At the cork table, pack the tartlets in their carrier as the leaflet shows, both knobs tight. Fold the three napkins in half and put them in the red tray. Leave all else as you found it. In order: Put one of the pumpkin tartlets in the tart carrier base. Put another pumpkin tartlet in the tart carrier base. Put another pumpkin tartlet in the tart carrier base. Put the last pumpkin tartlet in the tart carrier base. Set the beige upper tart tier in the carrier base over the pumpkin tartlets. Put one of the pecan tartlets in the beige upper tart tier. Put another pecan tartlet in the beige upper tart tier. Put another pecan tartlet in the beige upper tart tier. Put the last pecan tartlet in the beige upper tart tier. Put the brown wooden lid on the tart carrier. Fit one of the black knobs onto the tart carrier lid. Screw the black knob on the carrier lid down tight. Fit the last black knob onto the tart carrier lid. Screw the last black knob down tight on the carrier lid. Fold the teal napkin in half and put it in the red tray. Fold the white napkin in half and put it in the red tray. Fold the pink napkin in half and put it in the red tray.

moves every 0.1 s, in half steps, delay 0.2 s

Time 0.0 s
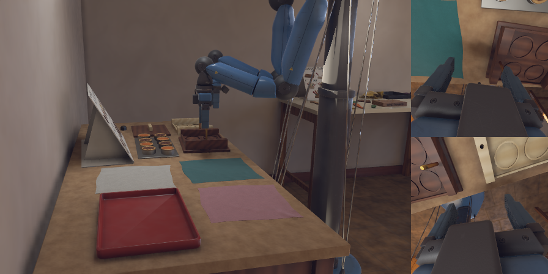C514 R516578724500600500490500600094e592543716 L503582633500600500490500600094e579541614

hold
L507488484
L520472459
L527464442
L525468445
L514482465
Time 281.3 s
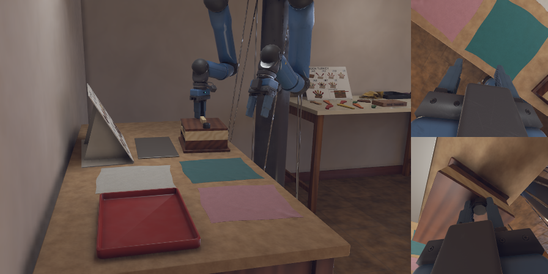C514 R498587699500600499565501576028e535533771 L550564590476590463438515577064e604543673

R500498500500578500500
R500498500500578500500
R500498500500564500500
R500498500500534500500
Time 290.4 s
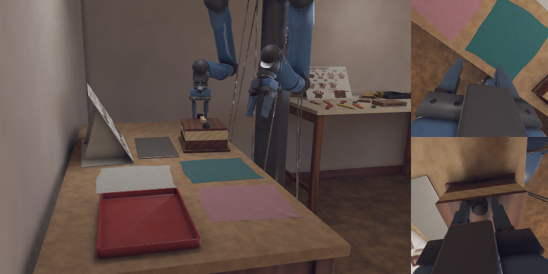C514 R498587700499600500596501528044e535533771 L550564590476590463438515577064e604543673

R501500499499394501500
R501500499500392500500
R500500500500392500500
R501500501500392500500
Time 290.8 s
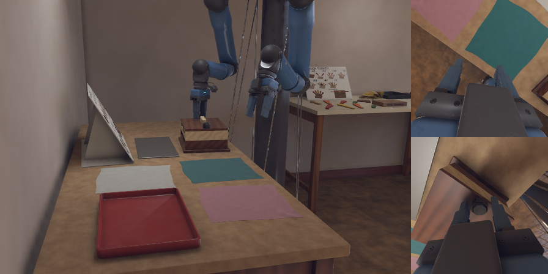C514 R498587699499600498547502588044e535533772 L550564590476590463438515577064e604543673

R501498501501392501500
R500498500500392503500
R499500499499392501500
R500500500500394500500
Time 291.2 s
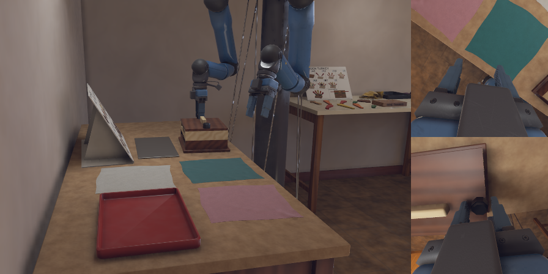C514 R498587700500600498467502594044e536533771 L550564590476590463438515577064e604543673

R500500500500394500500
R500500500500392500500
R500500500501402501500
R500500500501442501500
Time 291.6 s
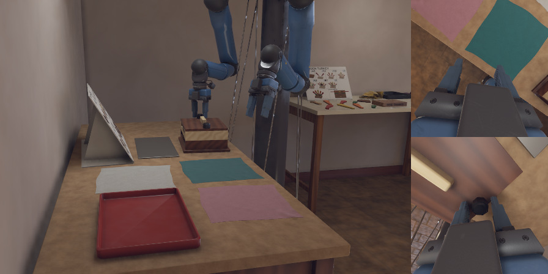C514 R498587699502600498409502541044e536533770 L550564590476590463438515577064e604543673

R500500500500482500500
hold
R500498503
R500498503500500500500
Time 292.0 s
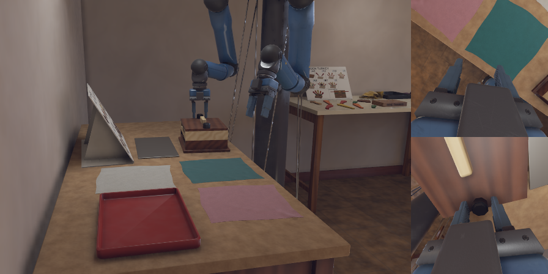C514 R498587699502600499400502496044e535534770 L550564590476590463438515577064e604543673

hold
hold
R500500500500500500493
hold
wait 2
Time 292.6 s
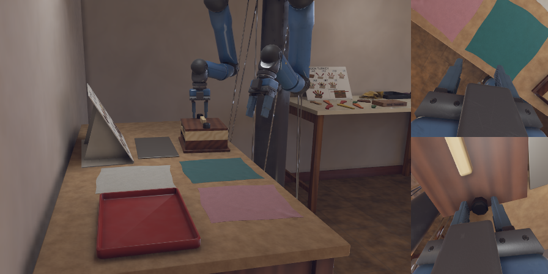C514 R498587700502600499400502496044e536533770 L550564590476590463438515577064e604543673

R500500500500500500493
R500500500500500500493
R500500500500500500493
R500500500500500500493
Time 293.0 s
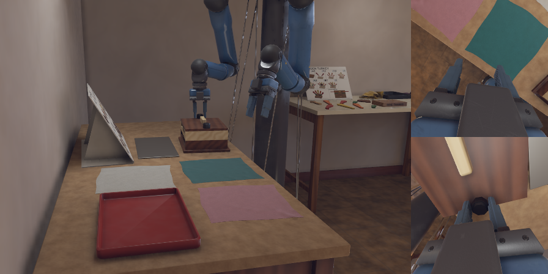C514 R498587700502600499400502496030e536533770 L550564590476590463438515577064e604543673

hold
hold
R500500500500500500493
R500500500500500500504
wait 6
R500500500500508500500
R501500499500536500500
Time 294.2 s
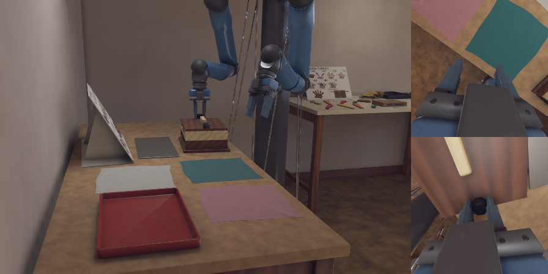C514 R498587700502600499400502496028e536533770 L550564590476590463438515577064e604543673

R501500499500564500500
R500500500500578500500
R500498500499580499500
R500498500499578499500
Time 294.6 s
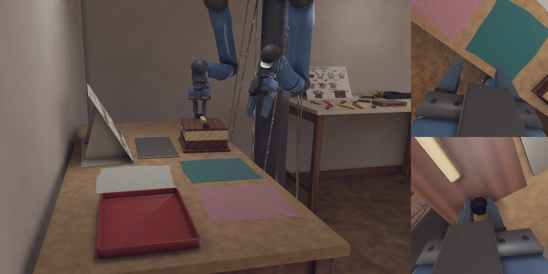C514 R498587700501600499404501529028e536533770 L550564590476590463438515577064e604543673

R500498500499578499500
R500498500499578499500
R500498500499578499500
R500498500499578499500
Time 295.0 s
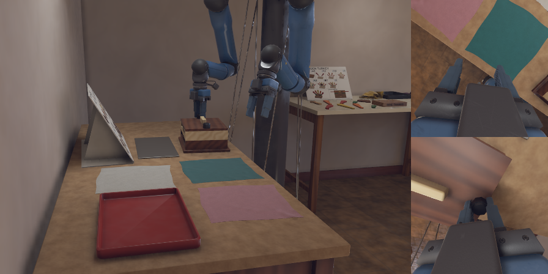C514 R498587700500600498437501578028e536533771 L550564590476590463438515577064e604543673

R500498500499580499500
R500498500499580499500
R500498500499578499500
R500498500499578499500
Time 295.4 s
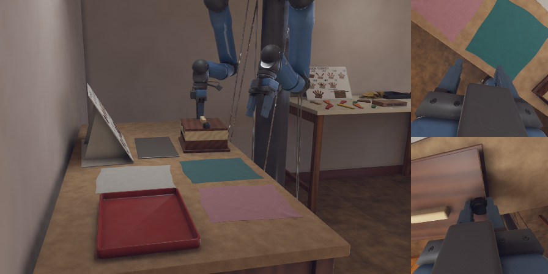C514 R498587700499600498492501600028e535533771 L550564590476590463438515577064e604543673

R500498500499580499500
R500498500499580499500
R500498500500578500500
R500498500500578500500
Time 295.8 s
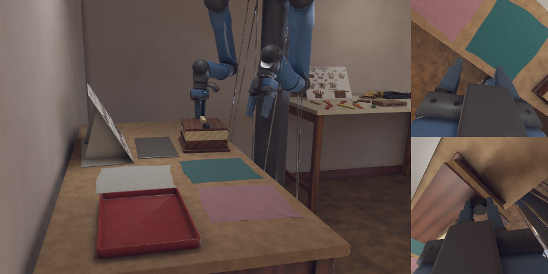C514 R498587699499600499550502587028e535533771 L550564590476590463438515577064e604543673

R500498500500578500500
R500498500500578500500
R500498500500580500500
R500498500500572500500
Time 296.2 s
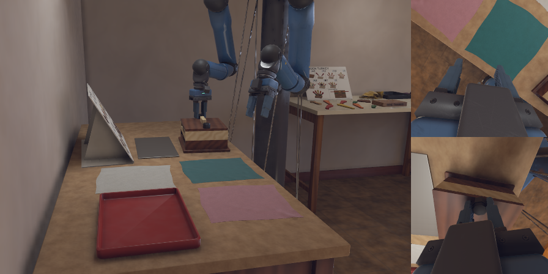C514 R498587699498600500590502544028e534533771 L550564590476590463438515577064e604543673

R500498500500542500500
hold
hold
R500500500500500500516
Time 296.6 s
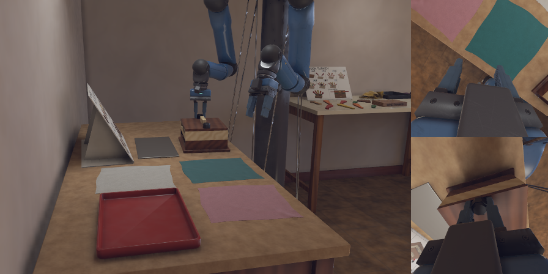C514 R498587699498600500600502505028e534533771 L550564590476590463438515577064e604543673

hold
hold
hold
hold
hold
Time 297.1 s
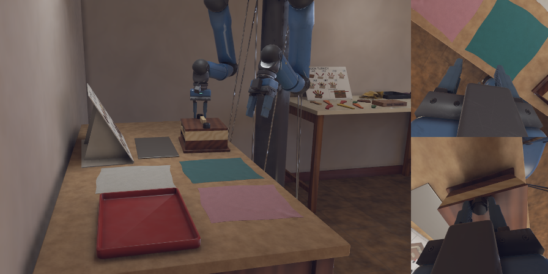C514 R498587699499600500600501504042e534533771 L550564590476590463438515577064e604543673

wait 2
R500498500499500499500
R501498499498500496500
hold
R500500500
hold
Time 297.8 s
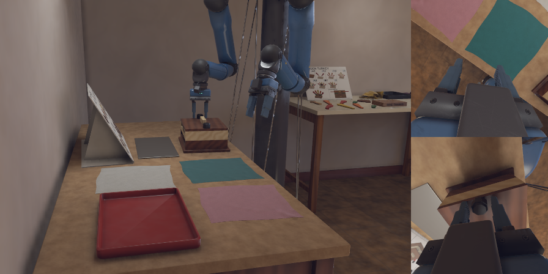C514 R498587699500600500600500504044e535533771 L550564590476590463438515577064e604543673

hold
R501500501500492500500
R501500501500454500500
R500500500499414501500
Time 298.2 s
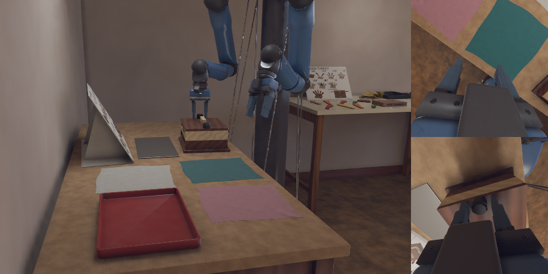C514 R498587699500600500600500505044e535533770 L550564590476590463438515577064e604543673

R499500501499398501500
R499500501500394500500
R499498499500392500500
R500498497500392500500
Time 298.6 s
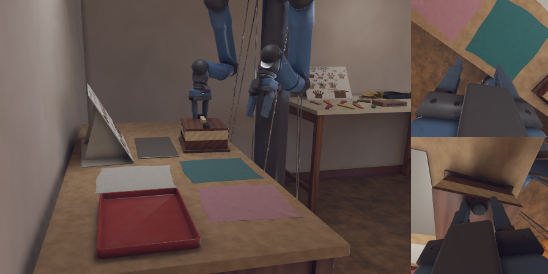C514 R498587700500600499578500563044e535533771 L550564590476590463438515577064e604543673

R500500500500392503500
R501500501499392501500
R501500501500394500500
R500500500500394500500
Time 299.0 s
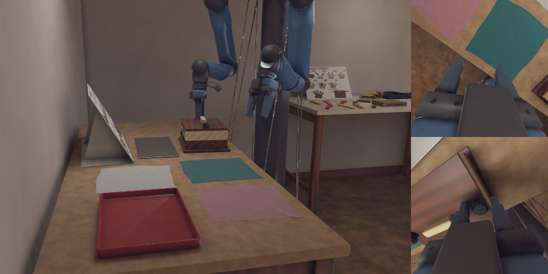C514 R498587699500600499507501600044e535533771 L550564590476590463438515577064e604543673

R499500499501392501500
R499500499501392501500
R500500500500392500500
R500498503500392500500
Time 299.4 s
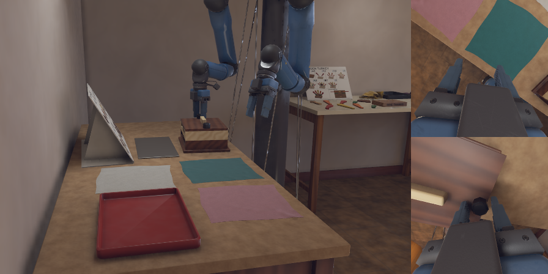C514 R498587699500600500432500574044e535533770 L550564590476590463438515577064e604543673

R500498503500394500500
R500500500500420500500
R500500500500464500500
hold
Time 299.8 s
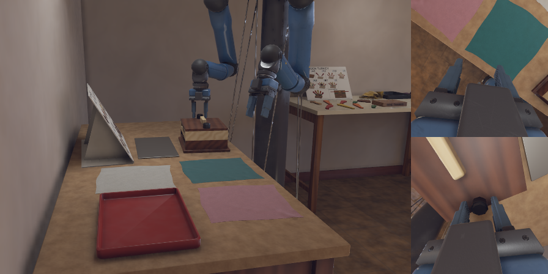C514 R498587700500600500400500504044e535533770 L550564590476590463438515577064e604543673

hold
hold
R501500499499500501493
hold
R500500500500500500500
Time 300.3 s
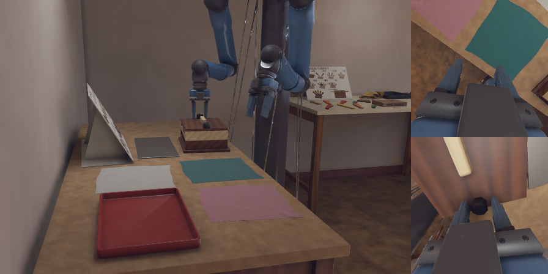C514 R498587700500600500400500496044e535533770 L550564590476590463438515577064e604543673

hold
R500500500500500500493
hold
R500498500500500500493
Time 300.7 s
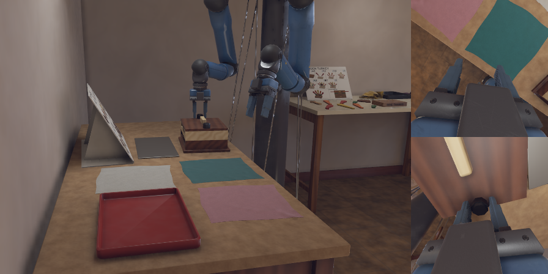C514 R498587699500600500400500496031e535533771 L550564590476590463438515577064e604543673

hold
hold
hold
R500498500500500500493
R500498500500500500504
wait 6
R500498500500508500500
R500498500500538500500
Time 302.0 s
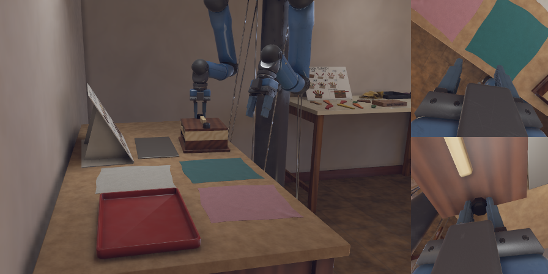C514 R498587699500600500400500496028e535533771 L550564590476590463438515577064e604543673

R500498500500566500500
R500498500500576500500
R500498500500578500500
R500498500499578499500
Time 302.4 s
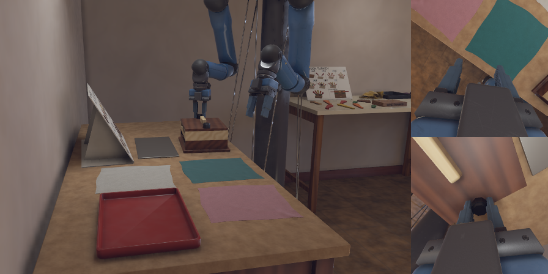C514 R498587699500600500404500529028e535533771 L550564590476590463438515577064e604543673

R500498500499578499500
R500498500500580497500
R500498500500580497500
R500498500500578500500
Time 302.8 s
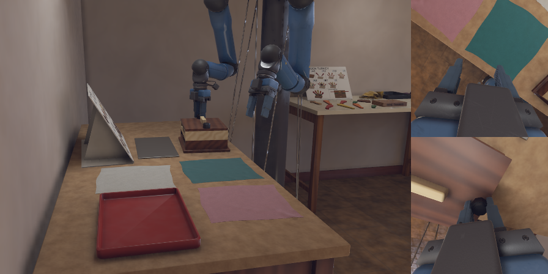C514 R498587699500600500437500578028e535533771 L550564590476590463438515577064e604543673

R500500500500500500500
hold
hold
hold
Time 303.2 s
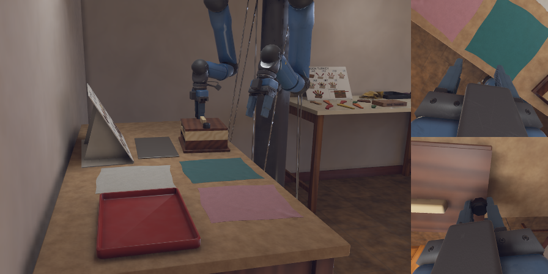C514 R498587699500600500457500591029e535533770 L550564590476590463438515577064e604543673

hold
R500500500500500500516
hold
hold
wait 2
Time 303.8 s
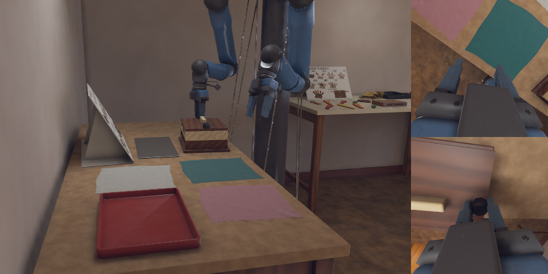C514 R498588699500600500457500590039e535533770 L550564590476590463438515577064e604543673

hold
R500500500500490500500
R500500500500450500500
R501498501500410500500
R501498501500392500500
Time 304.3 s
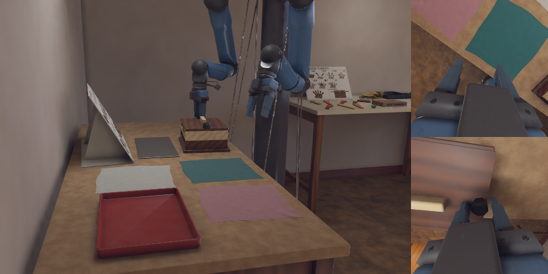C514 R498588699500600500456500590044e535533770 L550564590476590463438515577064e604543673

R500500500499390501500
R499500501499400501500
R499500501500440500500
R500500500500480500500
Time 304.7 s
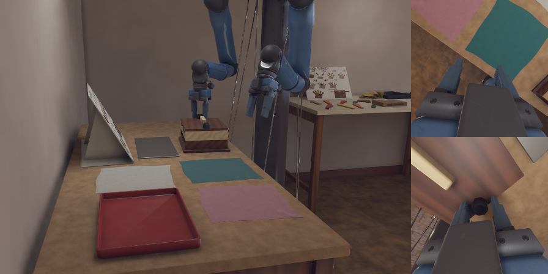C514 R498588699500600499406500534044e535533770 L550564590476590463438515577064e604543673

R501500499
hold
hold
R500498500500500500493
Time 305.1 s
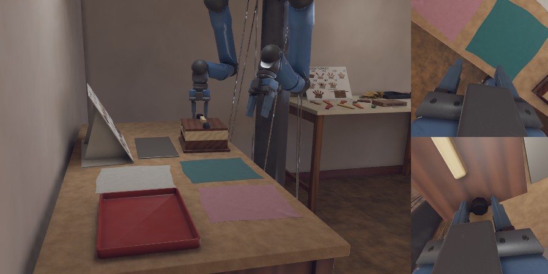C514 R498588700500600499400500507044e535533771 L550564590476590463438515577064e604543673

hold
hold
hold
R500500500500500500493
hold
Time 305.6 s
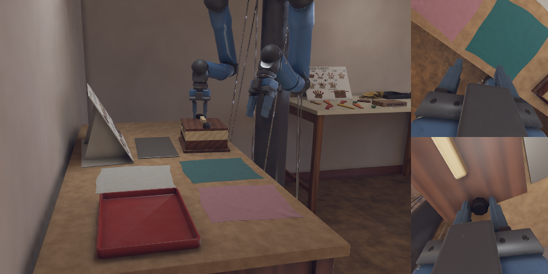C514 R498587700500600499400500507037e535533771 L550564590476590463438515577064e604543673

R500500500500500500493
hold
hold
hold
